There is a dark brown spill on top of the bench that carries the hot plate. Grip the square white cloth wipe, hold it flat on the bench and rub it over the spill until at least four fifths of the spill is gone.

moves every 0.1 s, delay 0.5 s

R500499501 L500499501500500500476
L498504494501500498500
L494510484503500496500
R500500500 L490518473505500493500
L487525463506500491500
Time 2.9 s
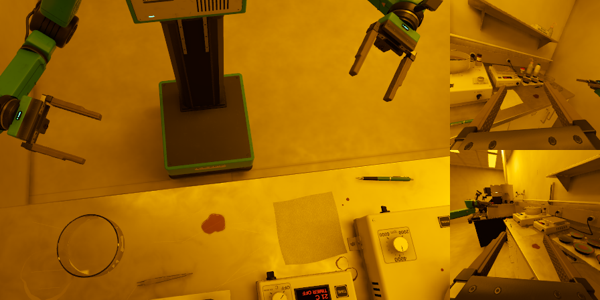C572 R436669313595507470470512405080e398690395 L572663336451507413418462543080e559675445

L485529458507499490500
L485530458508499489500
L485530459508499488500
L485531459507499488500
L485532459507499489500
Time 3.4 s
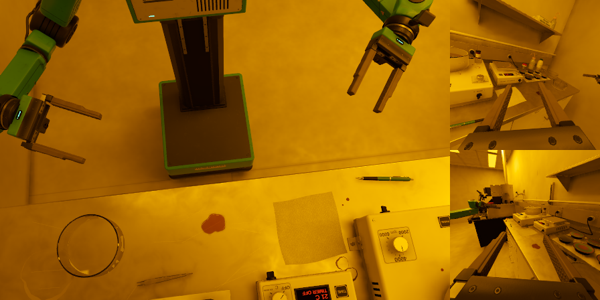C572 R436669313595507470470512405080e398690395 L568670326452517414415467542056e565674440

L485533460508500489500
L486531464507500489500
L489528469506499490500
L492527473506499492500e509492462
R499499502 L493530473506499491500e497512462
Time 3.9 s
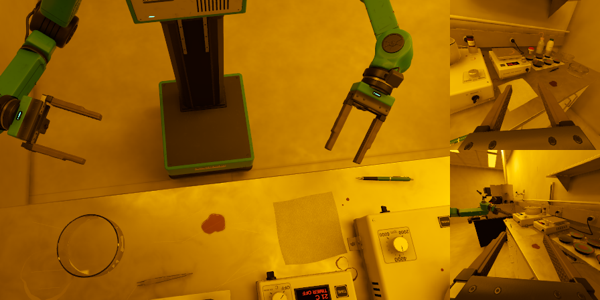C572 R436669313595507470470512405080e398690395 L560685305457535417410479538056e577670429

L490534469507499490500e488524459
L490530472506499490500
L492523480505500493500
L495513490503500496500
hold
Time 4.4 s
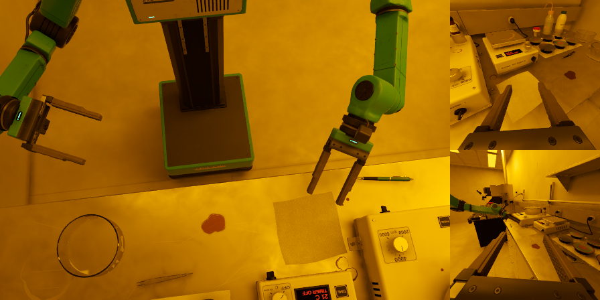C572 R436669313595507470470512405080e398690396 L553703286466553422407492536056e587664403

hold
L500499502
hold
hold
L499510498
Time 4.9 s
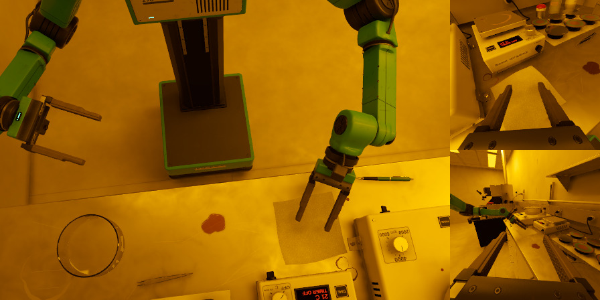C572 R436670313595507470470512405080e398690396 L550714276473561426406500535056e582670391

L499520496
L498520496
L498515498
L499510500
L500507501500500500488
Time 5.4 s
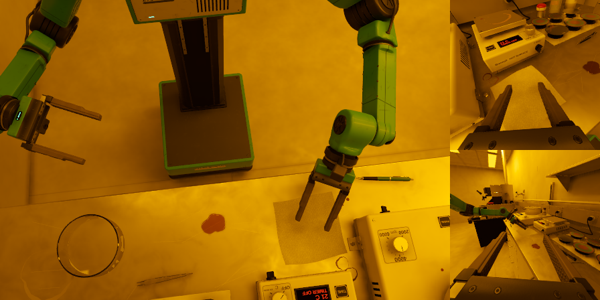C572 R436670313595507470470512405080e398690396 L550715276473562426406500535056e581671391

hold
L499504501501500500490
L499504501501500500490
L499504501501500500490
L499504502501500500490
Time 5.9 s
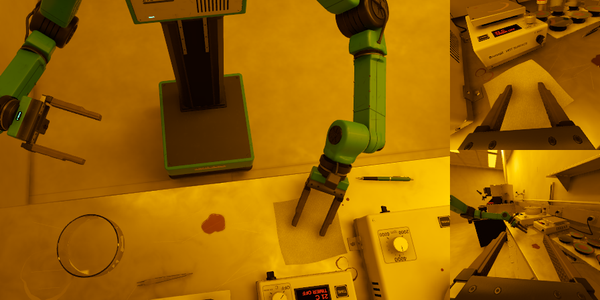C572 R436669313595507471470512405080e398690396 L549722274472561426406500535056e578675389

L498504502501500500490
L498504502501500500490
L498504502501500500490
L498504502502500499492
L498504501502500499493
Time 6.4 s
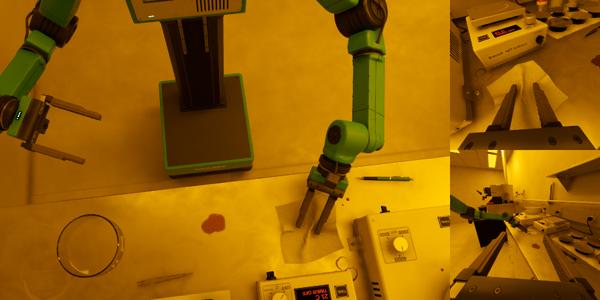C572 R436670313595507471470512405080e398690395 L549722274472561425406500535026e578675389

hold
L499504501501500500495
hold
L500504502
hold
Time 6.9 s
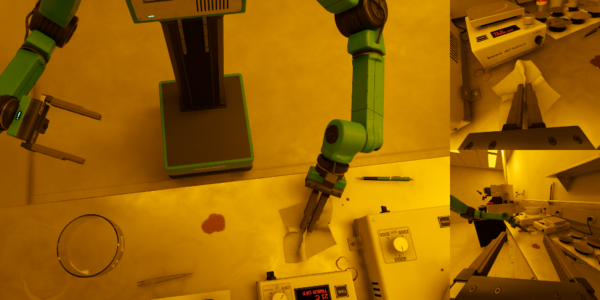C572 R436669313595507470470512405080e398690395 L548722274473561425406500534005e578675389

L496503502501501500500
L486502504501502500500
L473501505501504500500
L460501507501505500500
L452501508501506500500
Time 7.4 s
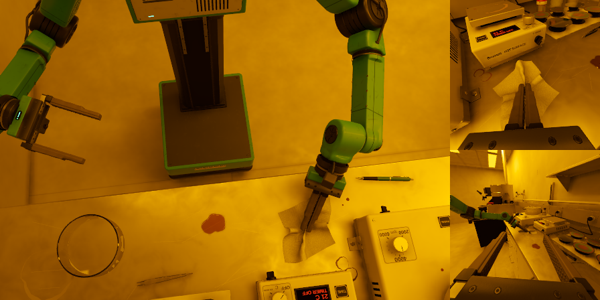C572 R436669313595507471470512405080e398690395 L548722274473561425406500534002e578675389

L450501508501507500500
L450501507501507500500
L451501507501506500500
L451501507501506500500
L454502506500506500500
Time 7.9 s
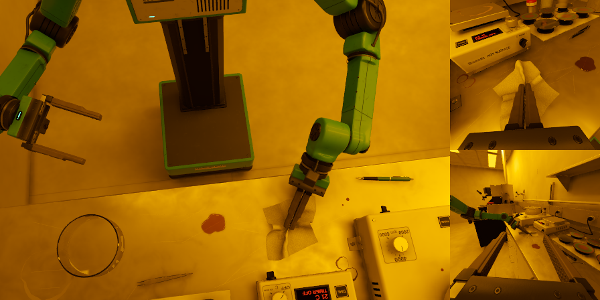C572 R436669313595507471470512405080e398690396 L535722276469561427408500539002e577676388

L456503505500505500500
L454503504
L454503503
L458503503
L465503502
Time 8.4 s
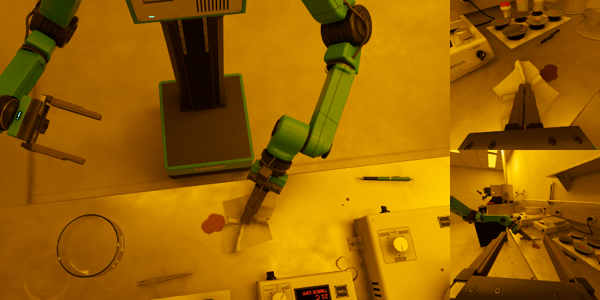C572 R436669313595507470470512405080e398690396 L510722280461561431413500549002e571681384

L475503499
L489503495
L506503493
L522503493
L538503495501500500500
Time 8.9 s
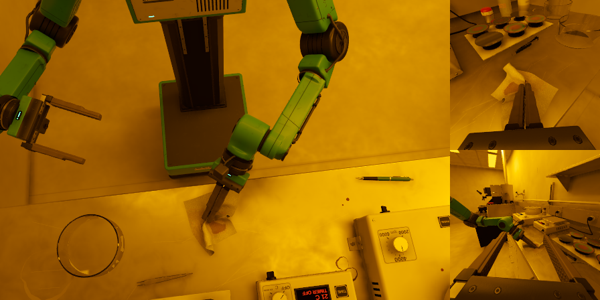C572 R436669313595507470470512405080e398690396 L488722281459561432414501552002e559687378

L545503496
L540503495
L524503494
L501503493
L481503494
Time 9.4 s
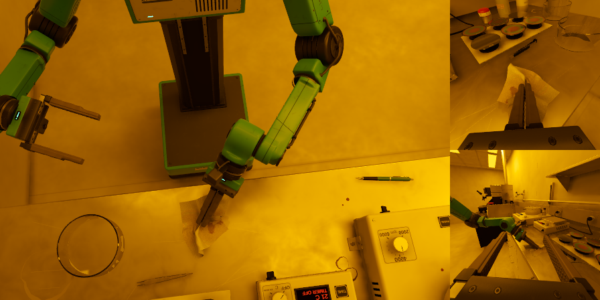C572 R436670313595507470470512405080e398690396 L488722278459561432415500552002e557687376

L464503498
L458503500
L463503498
L477503496
L494503494
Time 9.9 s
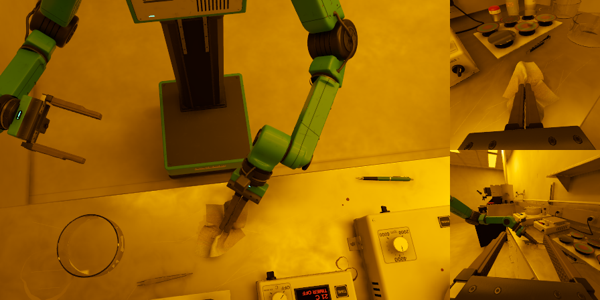C572 R437669313595507471470512405080e398690396 L499722274459561432415500552002e563684376

L511503494
L526503496
L537503498
L545504499
L549503500
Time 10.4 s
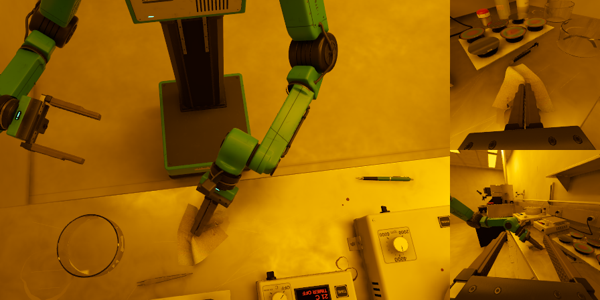C572 R436669313595507470470512405080e398690396 L483722273459561432415500552002e552686371

L548502501501497499500
L547501502501495499500
L547501504501495499500
L547501506500495500500
L547501507500494500500
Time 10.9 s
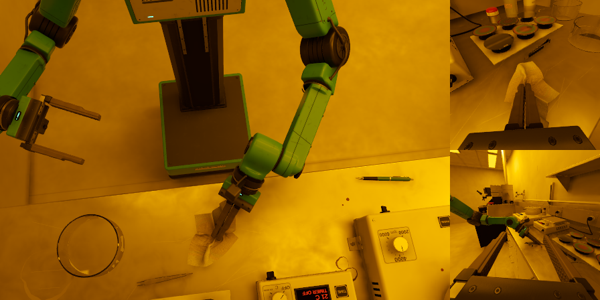C572 R436669313595507471470512405080e398690396 L498722270458561432415500552002e559684372

L548501508500494499500
L548501509501495499500
L544501509501495500500
L535500507500495500500
L524500505
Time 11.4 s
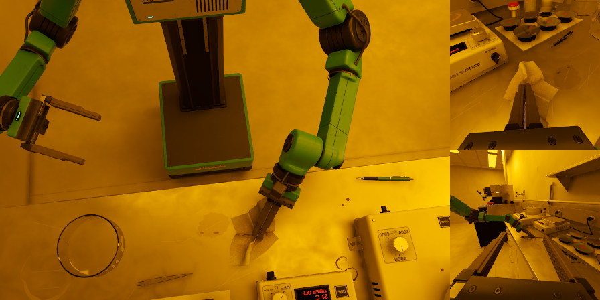C572 R436670313595507471470512405080e398690396 L521722271464561429411500545002e569680379

L512500503
hold
hold
L501499501501499500540
L501498501501500500540
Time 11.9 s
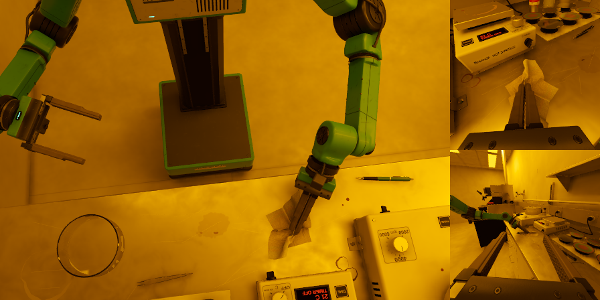C572 R436669313595507471470512405080e398690396 L542722274470561427407500538002e577676387

L501496501500500500540
L501494502499500500540
L500490504500500500540
L501485506500500500500
L504474510
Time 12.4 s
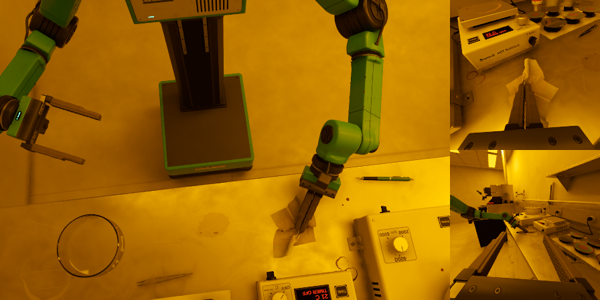C572 R436669313595507471470512405080e398690396 L544722275471562427407500537002e578675388

L505464515
L507458520
L508460523
L506469520
L503480514
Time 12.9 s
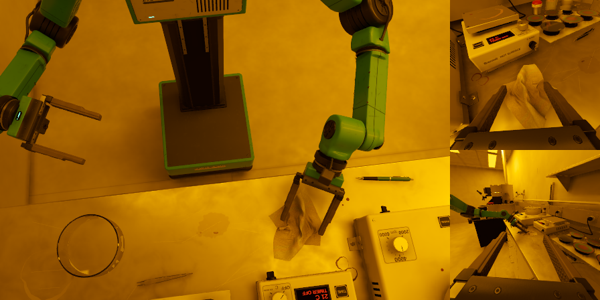C572 R436669313595507471470512405080e398690396 L545717276471562427407500537080e580673389

L501490507e502495505
Le500501502
hold
hold
hold
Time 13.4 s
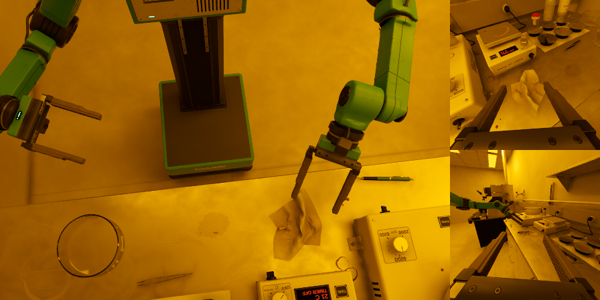C572 R436669313595507471470512405080e398690396 L549699286471562427407500537080e589659397

hold
L500499502
L501499503
hold
hold
